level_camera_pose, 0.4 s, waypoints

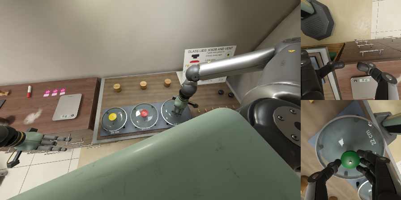R 189 635 305, -1 100 -1, -39 -1 -92, 46, tips 0 -34 145, 23 23 146, 0 30 147, -23 20 146. L -535 576 69, 0 100 0, -100 0 4, 27, tips 0 23 129, 23 -102 130, 0 -21 130, -23 -103 129. Base. Camera 733, 0 86 51, 100 0 0
R547659326499600499461499408046t500500500i500500500m500500500r500500500 L366644267500600500400500504027t500500500i500500500m500500500r500500500 B500500500

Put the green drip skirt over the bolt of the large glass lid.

R547659326499600500461500408048t500499500i500501500m500501500r500501500 Li500499500
